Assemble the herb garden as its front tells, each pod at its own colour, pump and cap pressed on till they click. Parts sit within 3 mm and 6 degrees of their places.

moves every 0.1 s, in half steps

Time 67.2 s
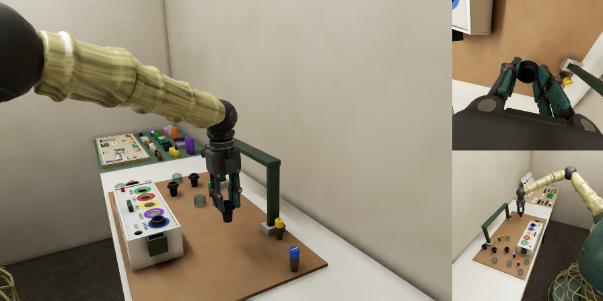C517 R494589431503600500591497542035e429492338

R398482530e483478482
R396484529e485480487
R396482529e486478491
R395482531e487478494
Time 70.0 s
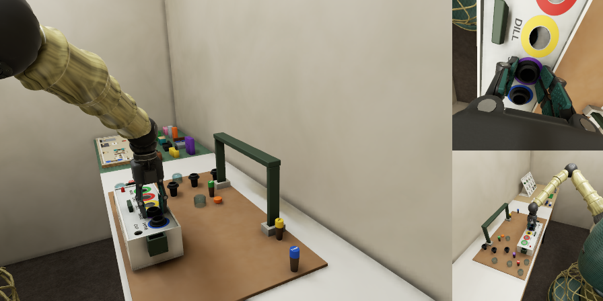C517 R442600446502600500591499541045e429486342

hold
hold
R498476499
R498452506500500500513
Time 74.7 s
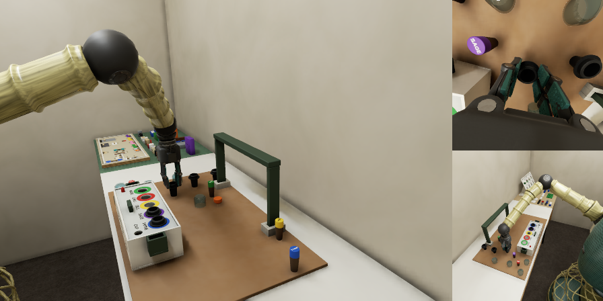C517 R443611523502600500591499541034e437494419

R496428492e491460476
R490414484e490454465
R481412467e489448450
R470418450e488446439
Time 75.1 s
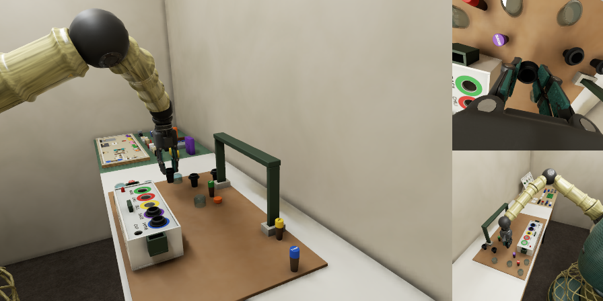C517 R441594519502600500591498541034e435484411

R462434435e487450431
R455448425e487454424
R451462419e488460420
R451472417e487466422
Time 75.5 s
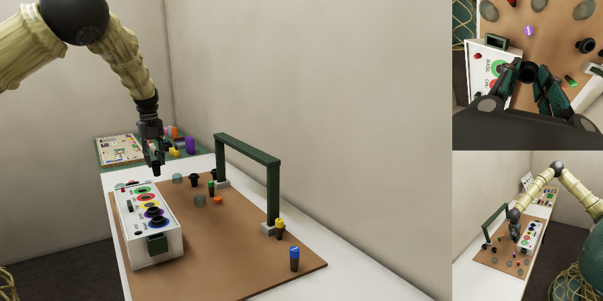C517 R432582503502600501591498541034e432474395

R454486422e489478429
R457500431500500500500e492488441
R472520455e498498468
R488532479e506510496
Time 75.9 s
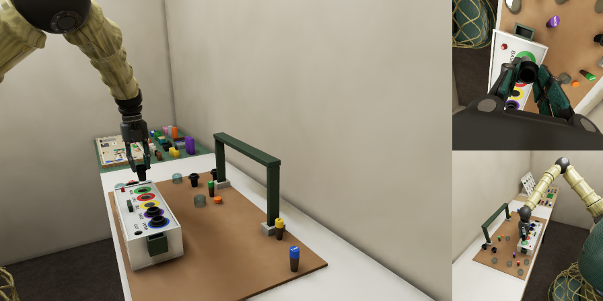C517 R423582489503600501591497541034e430471383

R497524497497500501500
R500510500
hold
hold
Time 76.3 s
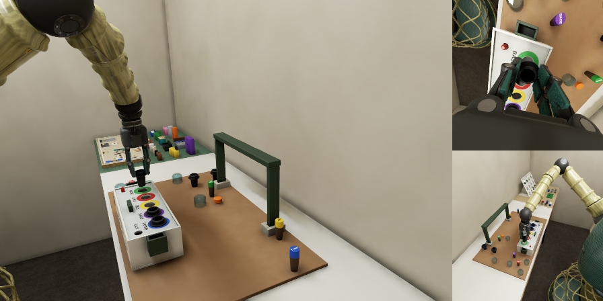C517 R423585489502600500591498541034e431472383

R498518499
R497538501501500503500
R497548501
R500546500e512524514
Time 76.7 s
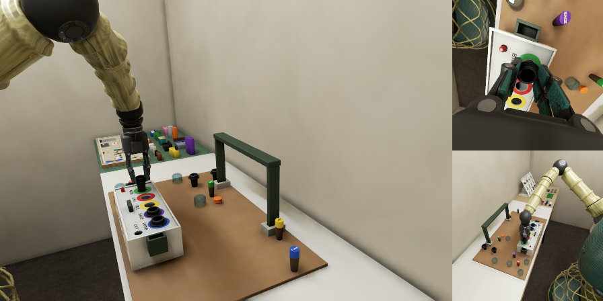C517 R423592489501600501591499541034e432474385

R500540500e511522512
R497532501e509518511
R500522500
R498516499
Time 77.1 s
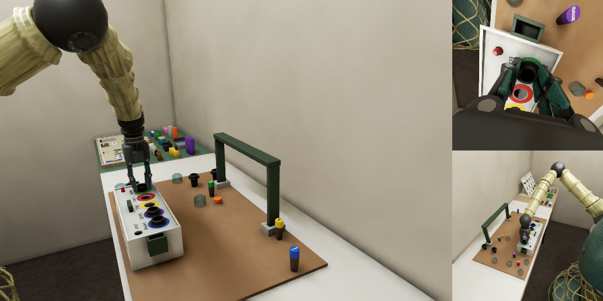C517 R423599489501600501591499541034e434478388

R498508499
R500504500500500500511
hold
hold
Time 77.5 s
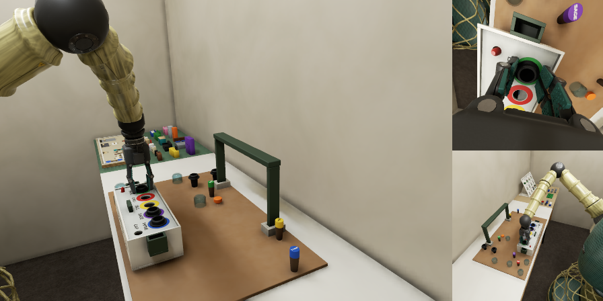C517 R423600489501600501591499541045e435479388

hold
hold
hold
R499480502
R501458504500500500513
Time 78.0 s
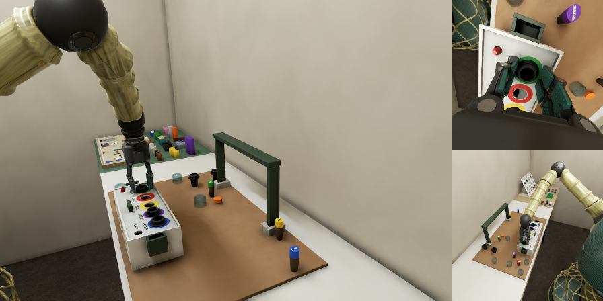C517 R423598489501600501591499541045e434478388

R510442516e488480492
R523442533e492486506
R540468557e502502534
R554498574e510520560
